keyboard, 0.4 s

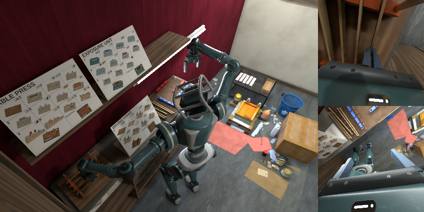R 237 932 1230, 0 100 0, 85 0 53, 110. L -480 1354 547, 0 100 0, 77 0 -63, 5. Base. Camera 1430, -1 74 67, 100 1 0

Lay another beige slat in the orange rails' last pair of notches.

L> f15 x4
